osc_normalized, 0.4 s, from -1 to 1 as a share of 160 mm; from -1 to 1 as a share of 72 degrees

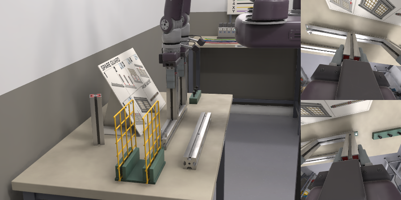R 380 -195 178, 0 0 -100, -1 -100 0, 44. L 382 3 178, 0 0 -100, -1 -100 0, 44. Base. Camera 99 1432 537, 24 -93 -28, -97 -24 -3

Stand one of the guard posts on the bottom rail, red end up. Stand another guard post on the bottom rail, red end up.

[-0.002, 0.000, -0.008, -0.003, -0.003, 0.000, -0.28, 0.003, 0.000, -0.005, 0.001, 0.002, 0.000, -0.45, 0.000, 0.000, 0.000]
